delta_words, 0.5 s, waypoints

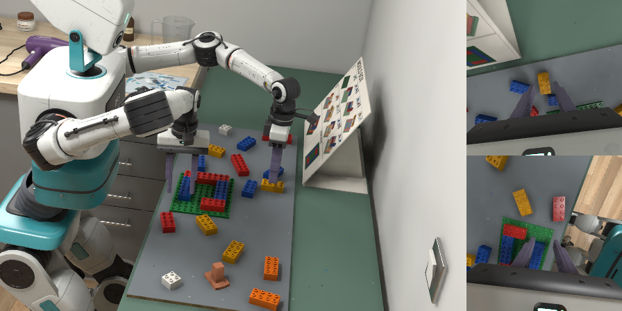R -55 955 1466, 0 100 1, -100 0 -3, 48. L 202 963 1587, 0 100 0, -17 0 -99, 48. Base. Camera 1024, 4 50 87, 100 -9 0

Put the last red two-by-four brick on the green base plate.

R left 22 down 9 near 106 ccw 11 B500500500
